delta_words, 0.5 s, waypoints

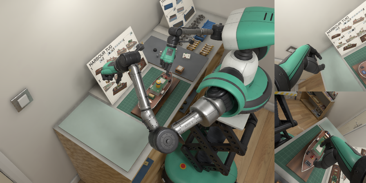R 189 1001 997, -1 100 0, -35 0 -94, 39, tips 15 10 124, 15 84 125, 6 44 74, -10 40 65, -22 40 58. L -104 790 719, 1 100 0, 84 -1 -54, 9, tips 15 -30 124, 15 -64 125, 6 -43 74, -10 -40 66, -22 -39 59. Base. Camera 1155, 0 77 64, 100 0 0

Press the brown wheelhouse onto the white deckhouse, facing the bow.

R right 50 down 22 away 62 ccw 36 tipright 1 close 1t500500500i500500500m500500500r500500499l501499502 L right 0 open 1t500500500i500500500m500500500r500500499l500500500 B500500500
